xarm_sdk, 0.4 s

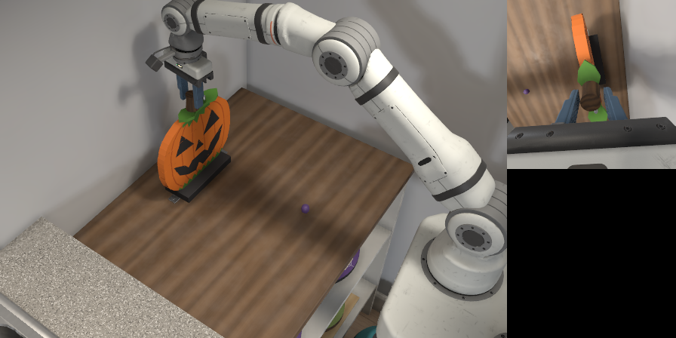R 743 -59 264, 0 0 -100, 97 -24 0, 37. Base. Camera 106 820 1168, 32 -60 -73, -88 -48 0
arm.set_servo_cartesian([742.9, -58.6, 264.2, -179.8, 0.1, 76.0])
arm.set_gripper_position(287)
base.move(0.0, 0.0, 0.0)

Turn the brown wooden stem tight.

arm.set_servo_cartesian([742.5, -59.0, 264.0, -179.8, 0.1, 125.8])
base.move(0.1, 0.0, 0.0)
